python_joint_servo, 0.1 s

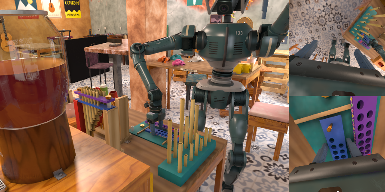R joints 77 59 -121 97 -103 47 158, 393 -326 24, 2 6 -100, -92 40 1, 56. L joints 142 15 -124 54 -41 108 -149, 492 162 612, 0 0 -100, 0 -100 0, 110. Torso joints 424. Base. Camera 1423 -69 615, -90 -28 -34, -29 96 -2
right.servo_j([1.350, 1.027, -2.119, 1.696, -1.794, 0.813, 2.758])
right.gripper.move(0.056)
left.servo_j([2.484, 0.266, -2.170, 0.938, -0.714, 1.888, -2.603])
left.gripper.move(0.110)
torso.move(0.424)
base.move(0.000, 0.000, 0.000)

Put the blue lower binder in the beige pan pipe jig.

right.servo_j([1.350, 1.028, -2.118, 1.697, -1.796, 0.814, 2.768])
right.gripper.move(0.049)
